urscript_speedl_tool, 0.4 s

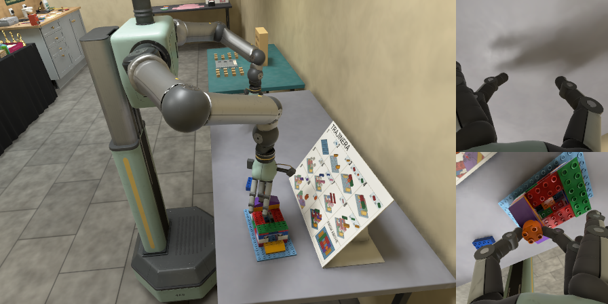R 83 681 729, 0 100 -4, -35 -4 -94, 24, tips 0 -21 143, 23 87 141, 0 21 145, -23 81 144. L 102 739 1390, 0 100 1, 89 0 46, 76, tips 0 48 145, 23 -102 129, 0 -46 146, -23 -101 131. Base. Camera 1558, -3 57 82, 100 6 0

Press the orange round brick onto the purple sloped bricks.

speedl(in_tool([0.006, -0.002, -0.018, 0.00, 0.00, 0.00]), a=5) # right
rq_move(204) # right
set_thumb([0.000, -0.064, 0.028]) # right
set_index([0.000, 0.000, 0.000]) # right
set_middle([0.000, 0.098, 0.052]) # right
set_ring([0.000, 0.000, 0.000]) # right
speedl(in_tool([-0.001, 0.001, 0.000, 0.00, 0.00, 0.00]), a=5) # left
rq_move(101) # left
set_thumb([0.000, 0.000, 0.000]) # left
set_index([0.000, 0.000, 0.000]) # left
set_middle([0.000, 0.000, 0.000]) # left
set_ring([0.000, 0.000, 0.000]) # left
set_base([0.000, 0.000, 0.000])
